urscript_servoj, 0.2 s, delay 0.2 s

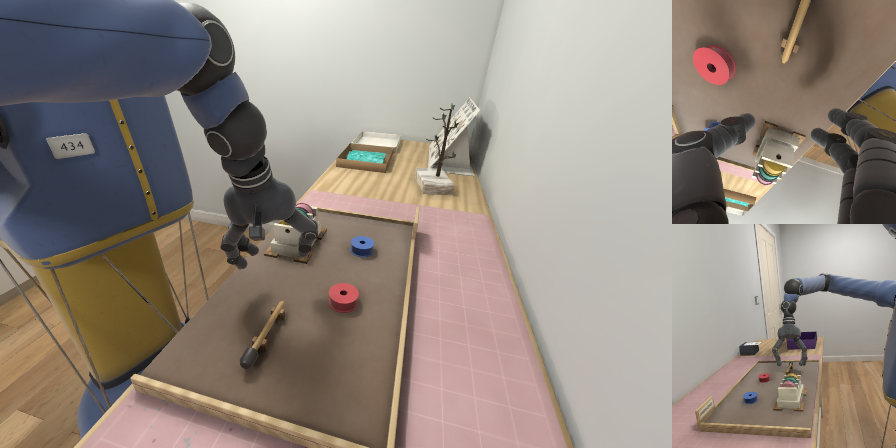R joints 104 27 -94 122 -66 16 -28, 571 81 112, -11 32 -94, -80 -59 -11, 86, tips 0 -50 177, 15 68 178, -15 49 178. Torso joints 563. Camera 934 -270 455, -48 73 -49, 83 56 3
servoj([1.8183, 0.4773, -1.6333, 2.1307, -1.1525, 0.2820, -0.4881])
rq_move(111)
set_thumb([0.000, -0.050, 0.177])
set_index([0.015, 0.068, 0.178])
set_middle([-0.015, 0.049, 0.178])
set_torso([0.563])

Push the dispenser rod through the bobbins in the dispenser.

servoj([1.8833, 0.5189, -1.7351, 2.0833, -1.2915, 0.2714, -0.7267])
rq_move(110)
